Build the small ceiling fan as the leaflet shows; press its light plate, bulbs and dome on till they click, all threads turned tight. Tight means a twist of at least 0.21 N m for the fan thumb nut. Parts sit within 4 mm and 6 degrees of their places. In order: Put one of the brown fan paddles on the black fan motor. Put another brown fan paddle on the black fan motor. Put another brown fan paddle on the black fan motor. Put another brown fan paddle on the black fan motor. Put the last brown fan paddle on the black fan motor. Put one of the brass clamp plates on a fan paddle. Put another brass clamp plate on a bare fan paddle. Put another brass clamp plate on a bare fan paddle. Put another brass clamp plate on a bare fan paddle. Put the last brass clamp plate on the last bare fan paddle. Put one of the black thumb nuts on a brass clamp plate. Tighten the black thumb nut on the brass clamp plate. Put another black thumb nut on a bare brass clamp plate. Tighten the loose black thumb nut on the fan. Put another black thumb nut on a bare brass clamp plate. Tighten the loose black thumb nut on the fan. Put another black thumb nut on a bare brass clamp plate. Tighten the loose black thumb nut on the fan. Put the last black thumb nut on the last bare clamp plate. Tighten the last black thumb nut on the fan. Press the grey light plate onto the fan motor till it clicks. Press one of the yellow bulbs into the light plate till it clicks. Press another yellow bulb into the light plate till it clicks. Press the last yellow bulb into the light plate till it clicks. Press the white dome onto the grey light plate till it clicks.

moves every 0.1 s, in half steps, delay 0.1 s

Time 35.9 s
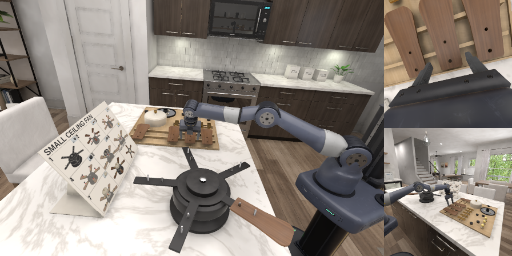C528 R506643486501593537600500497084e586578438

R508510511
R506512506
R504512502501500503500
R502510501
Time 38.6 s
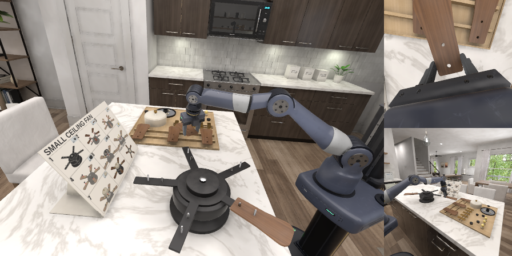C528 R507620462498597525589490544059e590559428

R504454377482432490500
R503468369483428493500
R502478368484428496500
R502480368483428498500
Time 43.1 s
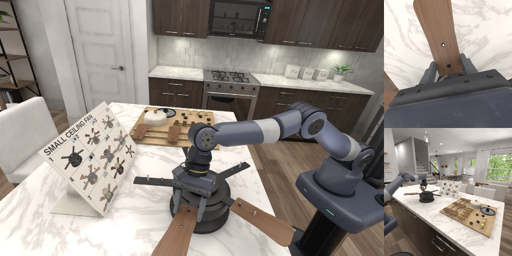C528 R504620342488593465406500533059e592559387

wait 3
R502508501
R502520501
R502522501
R504516502
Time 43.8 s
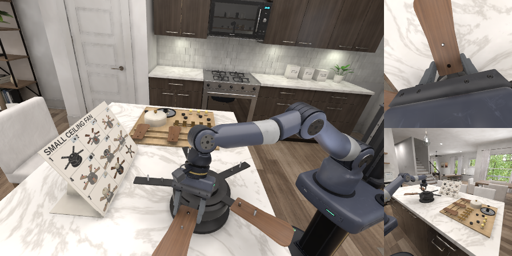C528 R504623342487593465406500534059e592559387

R502510501
R502504501
R502502501
hold
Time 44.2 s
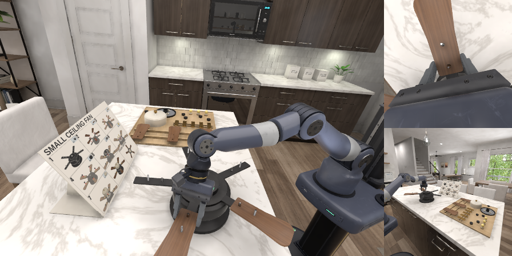C528 R504626342487593465406500533059e592560387

hold
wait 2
R502500501500500500517
hold
hold
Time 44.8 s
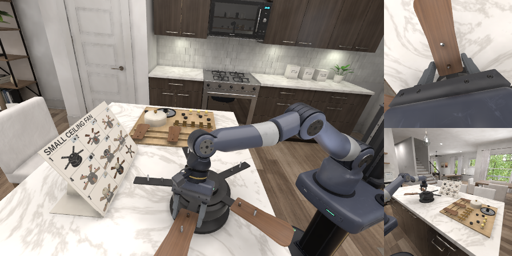C528 R504626342487593465406500533069e592560387

hold
R503476504
R501440503
R505424521502510496508
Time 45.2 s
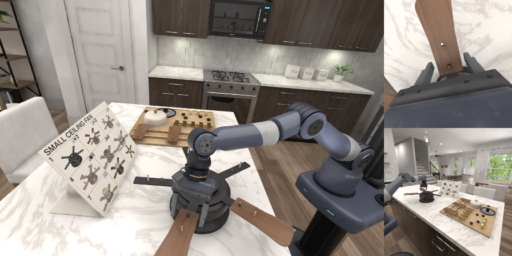C528 R504622342488593465406500533076e592559387

R510438551506528489500
R515458588511546483500
R521480615513560480500
R526494631514570478500
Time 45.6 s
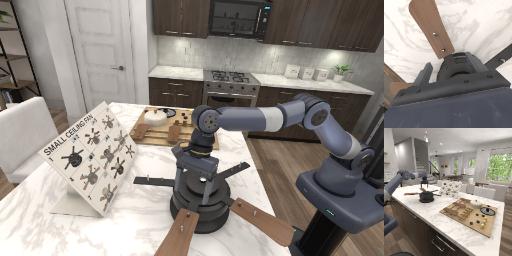C528 R506611356488596473418505556084e595553391

R526500635515574481500
R524504634518574485500
R525504637518576487500
R525504637519576490500
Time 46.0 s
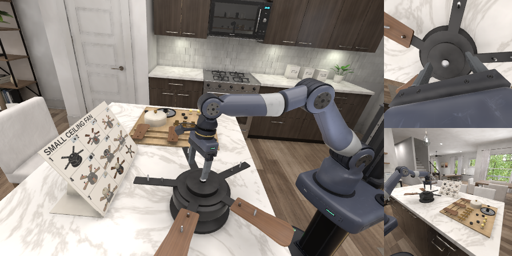C528 R512611385491599490461506592084e601543400

R525502637519576494500
R526504635520576497500
R526508635520576502500
R523514632520574504500
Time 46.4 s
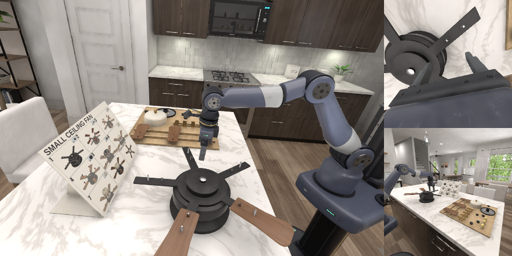C528 R518612414494600508517493598084e604538409

R525524633519574506500
R524534627519570511500
R524542627520570513500
R521550623521568516500
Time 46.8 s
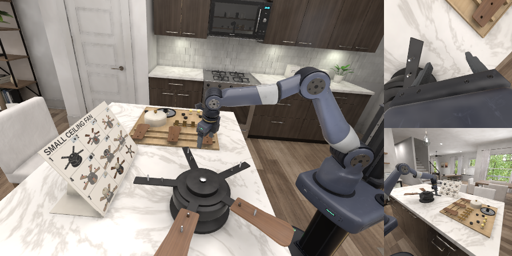C528 R523619443497597524566484573084e606536417

R521558619520564518500
R521560615519560520500
R521558612520558522500
R517552601518552521500
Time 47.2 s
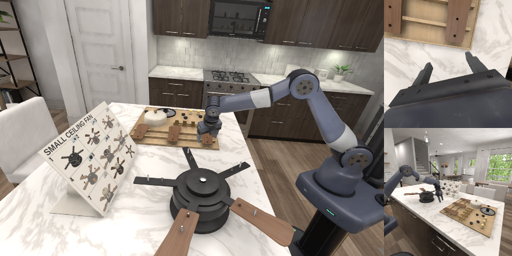C528 R528631468500592539594487532084e604540426

R516544587517544519500
R513534564514534517500
R510524544509524512500
R506512526505514507500
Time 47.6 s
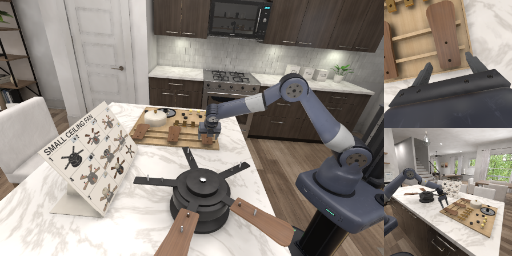C528 R532640485501587548600498501084e601546433

R503504511
hold
hold
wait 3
R502498496
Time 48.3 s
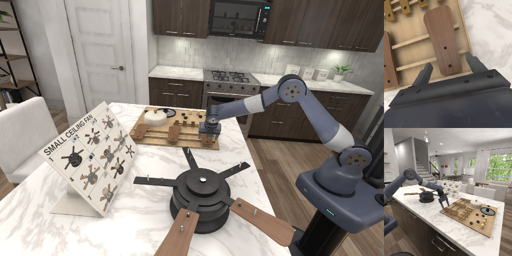C528 R532642488502587550600500497084e600547434

hold
hold
hold
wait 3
R501510498
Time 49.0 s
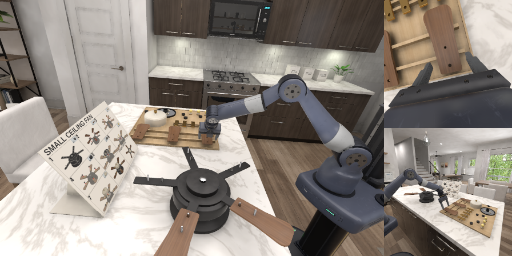C528 R532642487502587550600500497084e600547434

R501520498
R500522500
R502518501
R503512499
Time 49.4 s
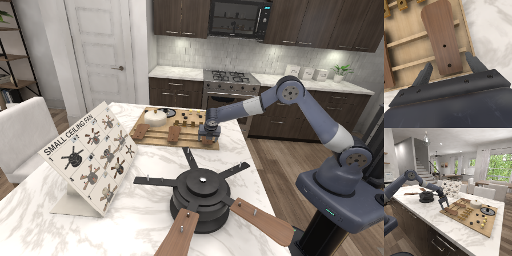C528 R532646487502587550600500497084e599549434

R503508499
hold
hold
R500498500502500501467
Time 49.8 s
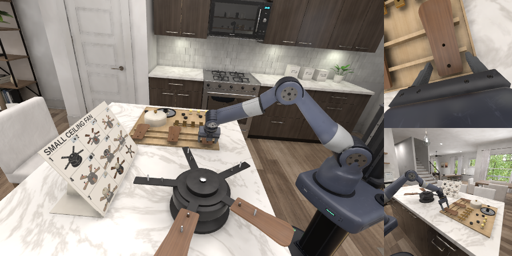C528 R532647487502587550600500497084e598550435

hold
R503498499500500500500
R503498499
hold
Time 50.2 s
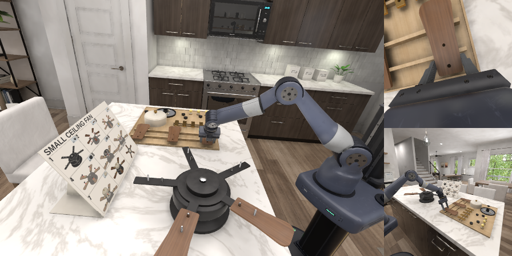C528 R532647487501587550600500497060e598550434

hold
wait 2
R503482499
R502464496
R494446483498494499500
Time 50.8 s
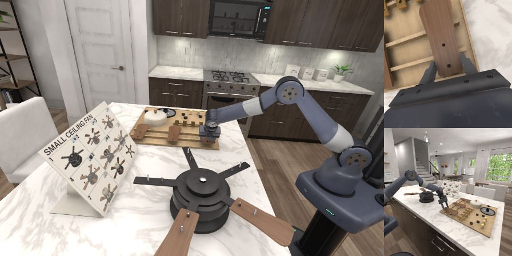C528 R532645487501587550600500497059e599549434

R484436464495484497500
R471428436493474496500
R461426413489466494500
R453430399489460496500
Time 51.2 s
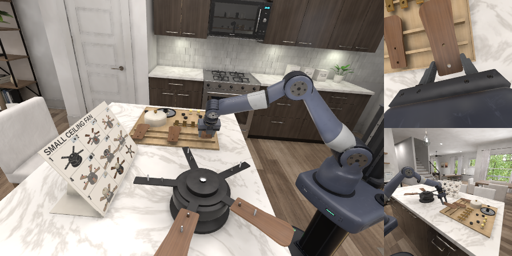C528 R527631477496589546599498512059e602543430

R449434397489456496500
R450438395490456497500
R450444392492454498500
R447458389493452501500
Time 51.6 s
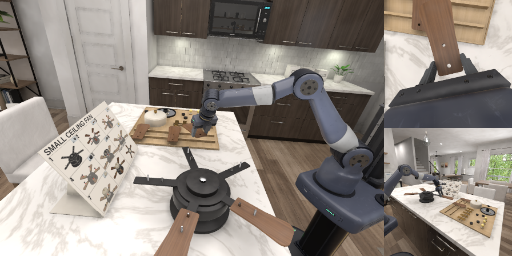C528 R515617454486592536590497543059e604539421

R445474385494450503500
R444488382495450504500
R445496381497450505500
R443502380499448506500
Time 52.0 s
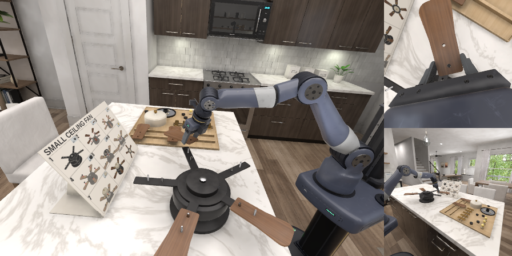C528 R502612429473593525568500573059e602540413

R443502380499448506500
R444502382501450510500
R444504382502450513500
R450504395503456511500
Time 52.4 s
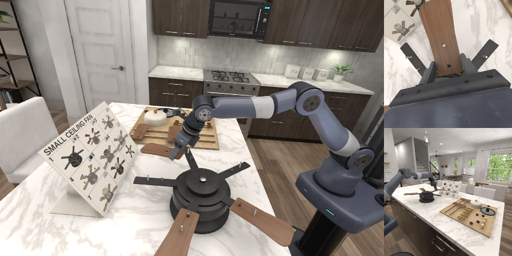C528 R489613403460591513535502594059e597547404

R456504410503462511500
R467504432503472511500
R479504452502480508500
R486502472502486505500
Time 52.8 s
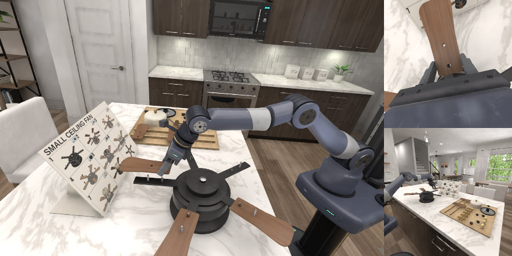C528 R480615385452588504510501600059e592555397

R490500481501492503500
R495500488501496503500
R498500492501496503500
hold
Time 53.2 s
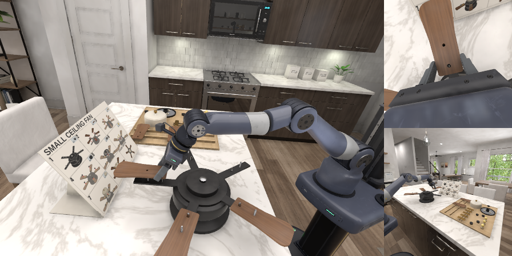C528 R477615381450586502504500600059e590559395

hold
R502498501
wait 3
R503498504
hold
hold
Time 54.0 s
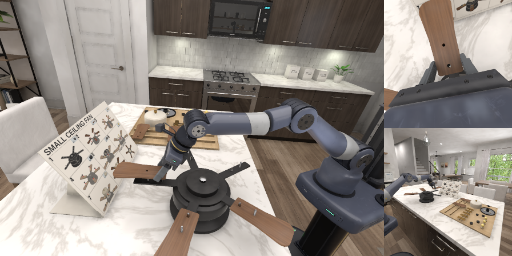C528 R477615381450586502503500600059e590559395

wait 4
R504504502
R506512501
R504514502500500500500
R502512501
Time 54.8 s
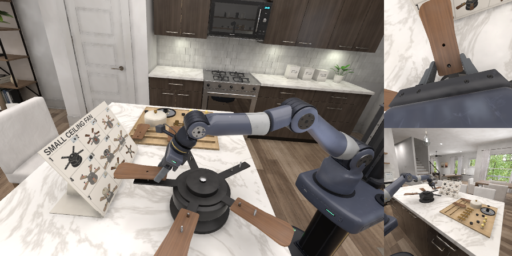C528 R478617381450586502503500600059e591558395

R502510501
R504506502
R502504501
R502502501
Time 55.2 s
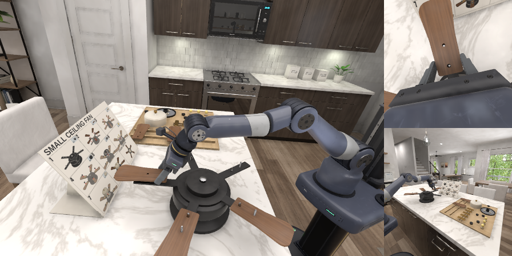C528 R478619381450587502503500600059e590559395

hold
R502498501
hold
hold
hold
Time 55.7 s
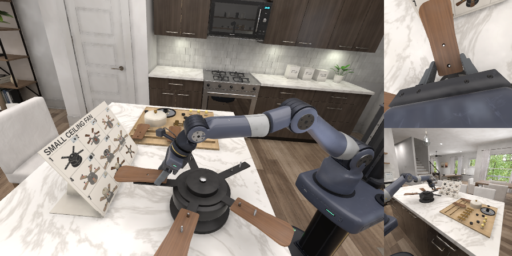C528 R478620381450587502503500600059e590559395

R502510501
R502520501
R502522501
R502516501
R502508501
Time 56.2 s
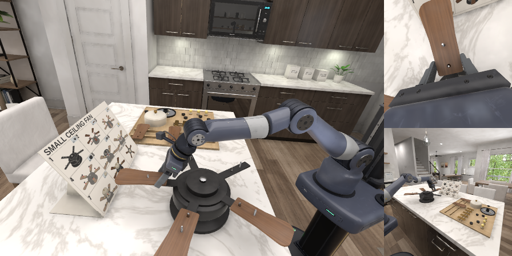C528 R478624381450587502503500600059e590560395

R502506501
hold
hold
hold
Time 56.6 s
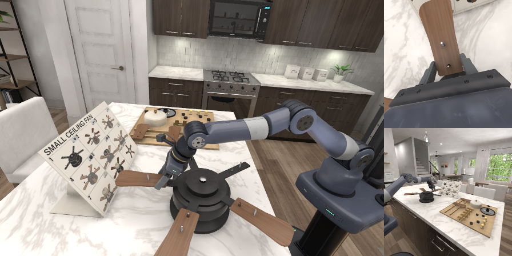C528 R478625381449586502503500600059e590560395

hold
hold
R502500501501500498517
hold
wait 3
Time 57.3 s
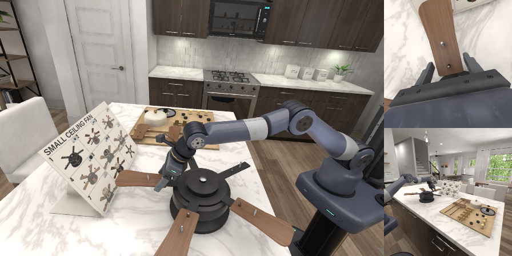C528 R478625381450587502503499600076e590560395

hold
R502488501
R502472501
R502454501
R504444502
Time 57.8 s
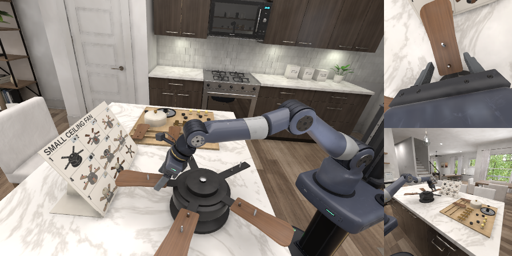C528 R478623381450587502503499600076e590560395

R508446486500492500508
R514460458498478499500
R517478443498472499500
R518494451500476500500
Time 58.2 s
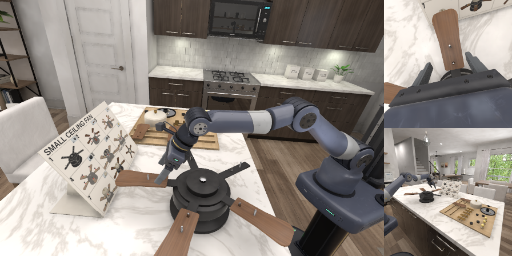C528 R479612376450587498495500600084e591557394

R513500468500484500500
R507500488500492500500
R503500499
hold
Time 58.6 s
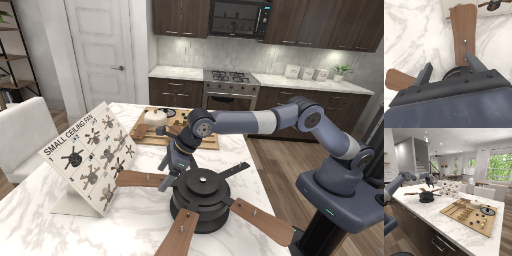C528 R481612369451587492483499598084e593556393

hold
B500499500
B498496501
B496492501
B493488502
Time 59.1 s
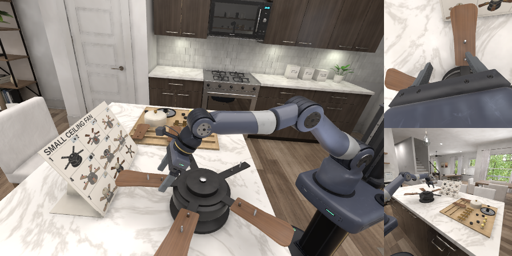C528 R481612369451587492482499598084e593556393

B491484503
B489479504
B487475504
B485472505
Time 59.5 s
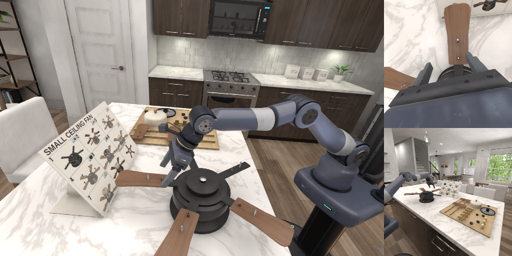C528 R483612375451587491482499598084e594556400

B483468505
B481464506
B479460507
B478457507
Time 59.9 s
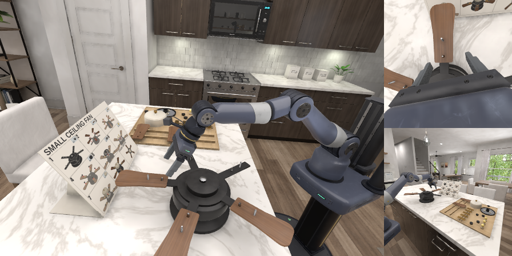C528 R485612388452587491480499598084e596556414

B476454508
B474451508
B472448509
B472446509
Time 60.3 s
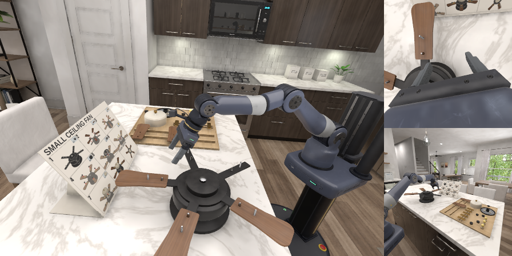C528 R488612405452587490478499598084e598556434

B471443510
B469441510
B468439510
B468439510
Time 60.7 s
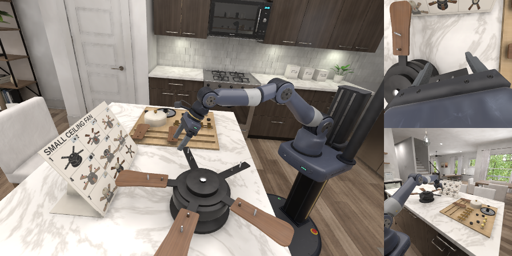C528 R491612427452587488475499597084e600556459

B467436511
B466435511
B466435511
B466434511
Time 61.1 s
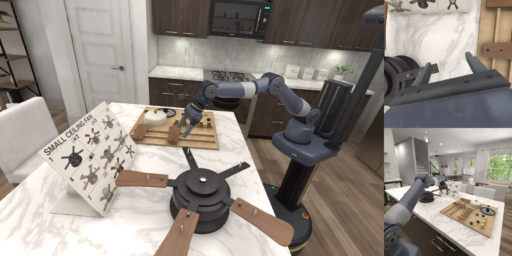C528 R494612452453587487472499596084e602556488

B465434511
B465433511
B465433512
B466434512
